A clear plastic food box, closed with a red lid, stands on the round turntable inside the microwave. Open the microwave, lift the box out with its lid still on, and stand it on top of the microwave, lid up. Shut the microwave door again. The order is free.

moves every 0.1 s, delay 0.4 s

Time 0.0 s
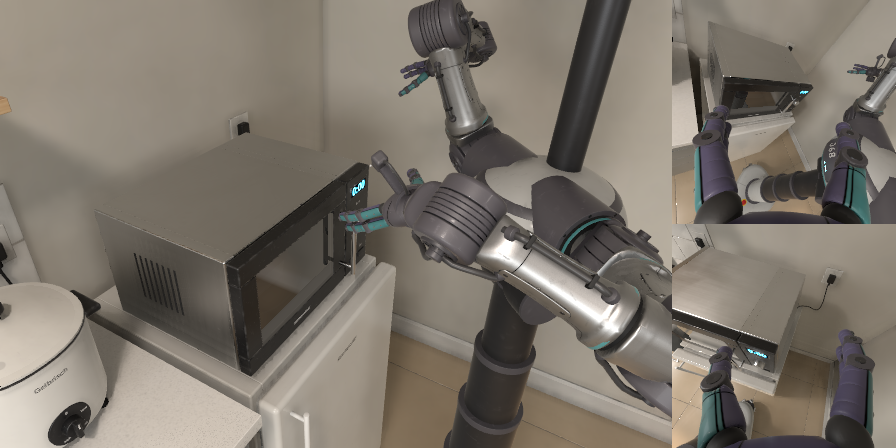C532 R539584526420555523517484597083t500450596i508549597m492549597e544545471 L515575380469537587579458546083t500550596i508451597m492451597e575582324

hold
R500498500 L500497500
R500492500e500492500 L500492500e500492500
R500484500e500484500 L500485500e500484500
R500478500e500479500 L501479500e500479500
R500474500e501478498 L501473500e499477501
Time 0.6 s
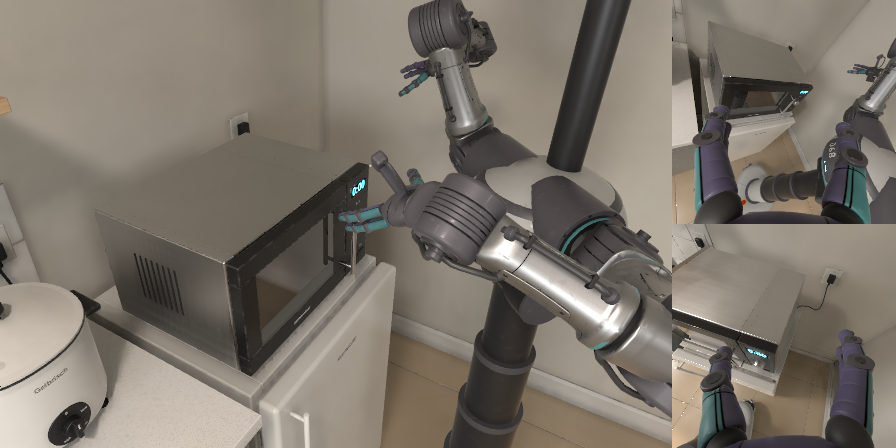C532 R539584526420555523517484597083t500450596i508549597m492549597e544545471 L515575380469537587579458546083t500550596i508451597m492451597e575582324

R501474500e501478499 L500474500e499477501
R501478500e500479500 L500478500e500478500
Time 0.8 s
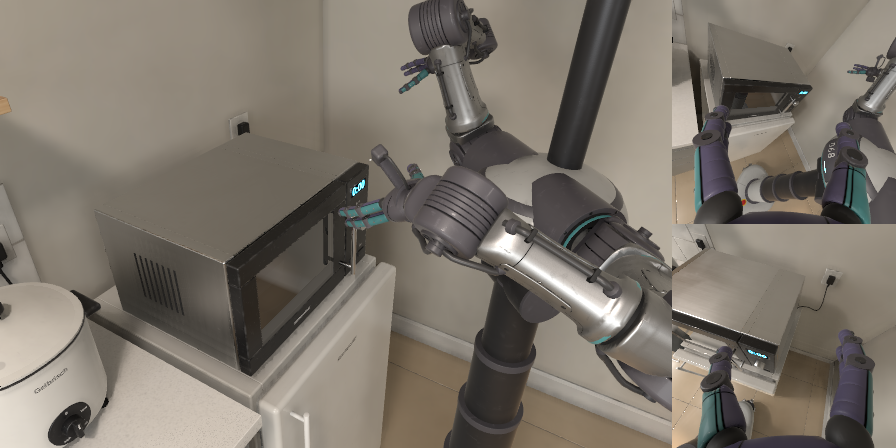C532 R539582526420555523517484597083t500450596i508549597m492549597e544544471 L515573380469537587579459546083t500550596i508451597m492451597e575581324

R500479500e500479500 L500479500e500479500
R500480500e500479500 L500479500e500479500
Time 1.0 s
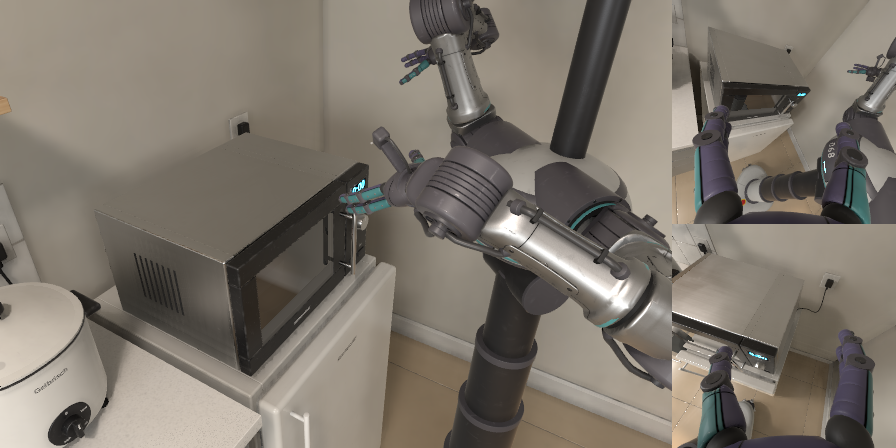C532 R539577526420555523517484597083t500450596i508549597m492549597e544539471 L515568380469537587579459546083t500550596i508451597m492451597e575576324

R500480500e500479501 L500480500e500479500
R500479501e500479501 L500479501e500479500
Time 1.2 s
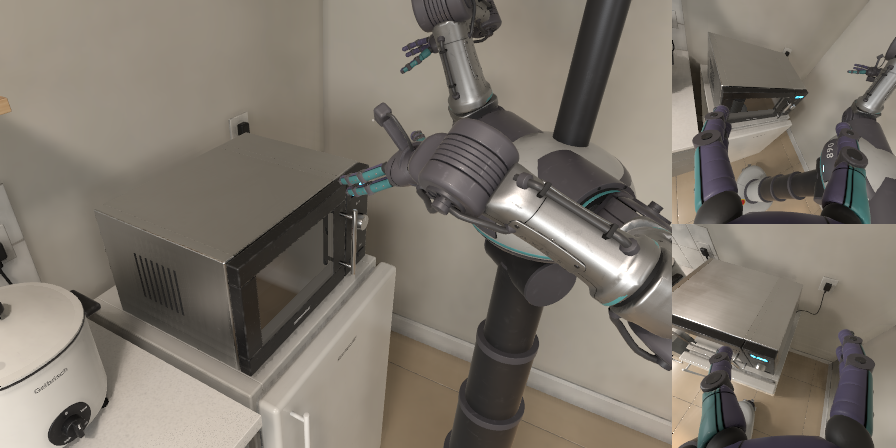C532 R539571526420555523517484597083t500450596i508549597m492549597e544534471 L515562380469537587579459546083t500550596i508451597m492451597e575571324

R500478501e500479500 L500478501e500479500
R500481500e500479501 L500481500e500480499
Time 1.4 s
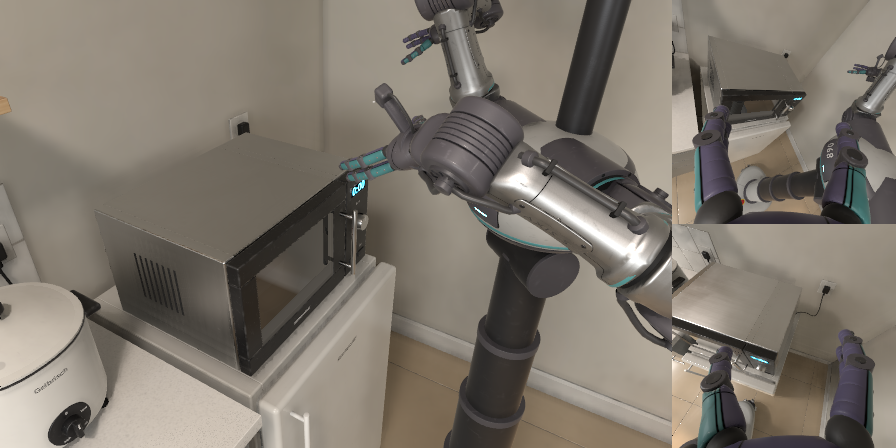C532 R539568526420555523517484597083t500450596i508549597m492549597e544530471 L515559380469537587579459546083t500550596i508451597m492451597e575566324

R500488500e499481502 L501488500e502484498
R500495500 L501495500
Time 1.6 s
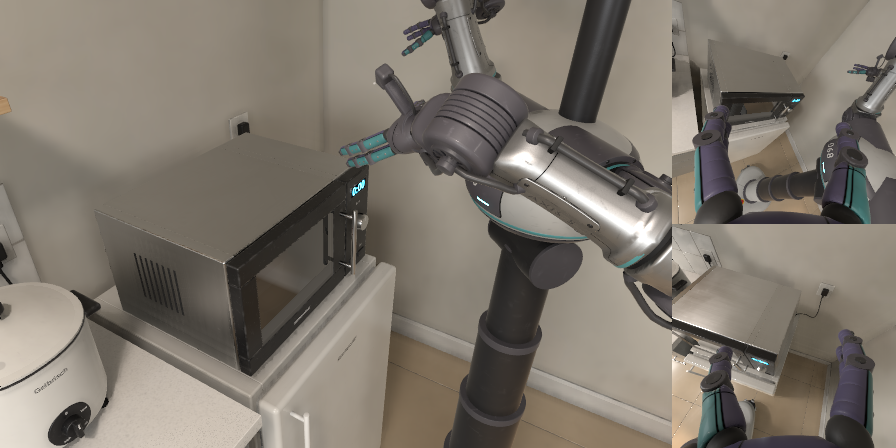C532 R539562526420555523517484597083t500450596i508549597m492549597e544525471 L515553380469537587579459546083t500550596i508451597m492451597e575562324

L500499500
hold
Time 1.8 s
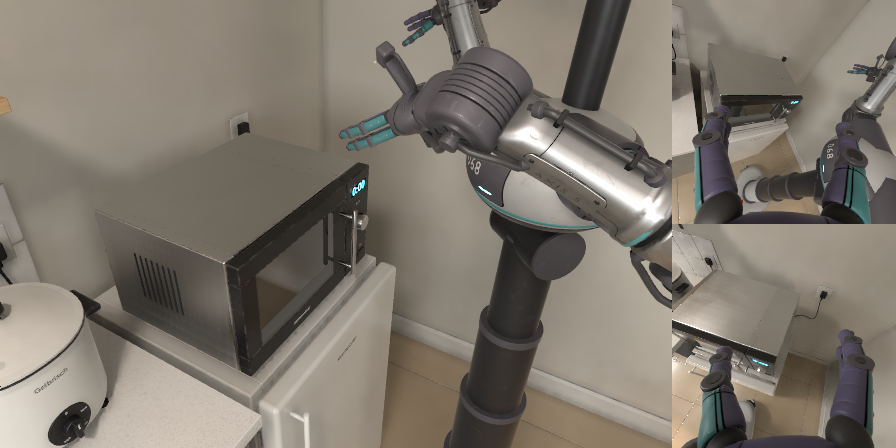C532 R539559526420555523517484597083t500450596i508549597m492549597e544521471 L515550380469537587579459546083t500550596i508451597m492451597e575557325

hold
hold
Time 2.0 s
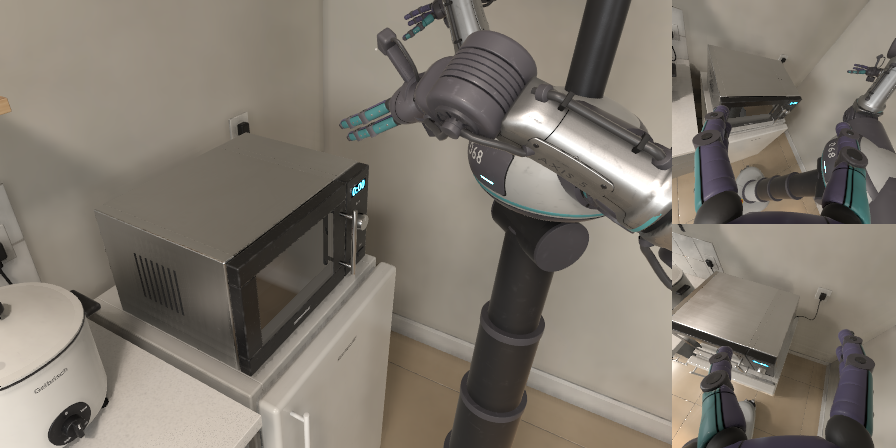C532 R539556526420555523517484597083t500450596i508549597m492549597e544516471 L515547380469537587579458546083t500550596i508451597m492451597e575553324

R503506501497500499500t500502500i500498500m500498500
R506515503494501497500t500505500i500495500m500495500
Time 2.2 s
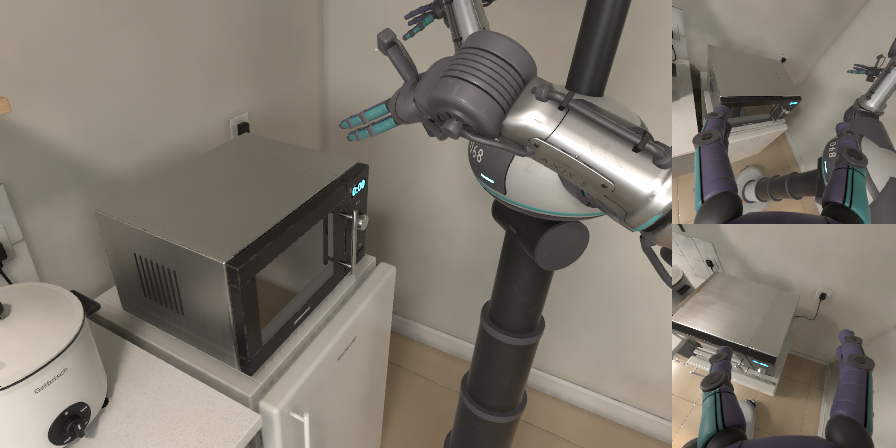C532 R539556526420555523517485597083t500450596i508549597m492549597e544516472 L515547380469537587579458546083t500550596i508451597m492451597e575553324

R508524506490502495500t500509500i500492500m500492500
R510530509487502493500t500510500i500490500m500490500e497506527
R511534510485502491500t500510500i500489500m500489500e496509532
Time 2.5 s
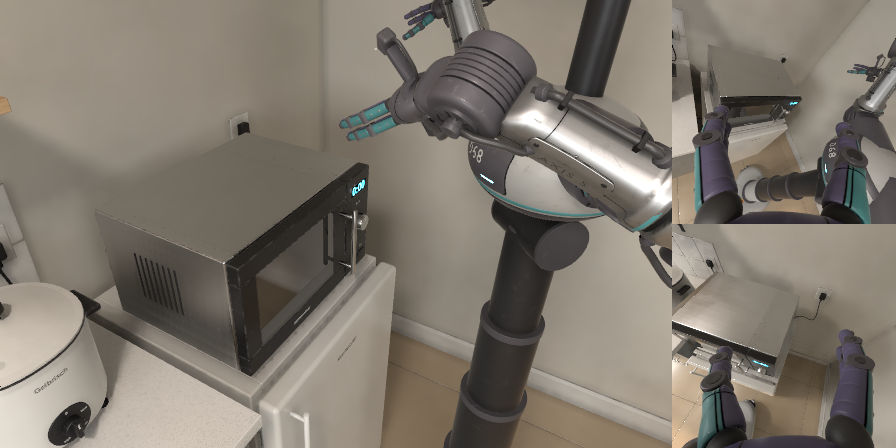C532 R539556526420555523517484597083t500450596i508549597m492549597e544516471 L515547380469537587579458546083t500550596i508451597m492451597e575553324

R510536510485502490500t500508500i500489500m500489500e496511533
R509536511485502490500t500507500i500489500m500489500e496513532
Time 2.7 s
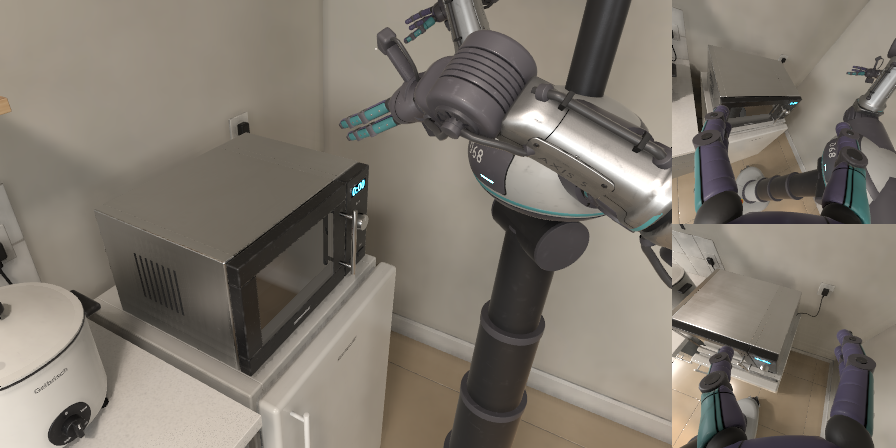C532 R540559526421558521517488598083t500452596i508547597m492547597e544516474 L515547380469537587579459546083t500550596i508451597m492451597e575553324

R508536511485501489500t500505500i500489500m500489500e496516531
R507535510485501489500t500505500i500490500m500490500e496519529
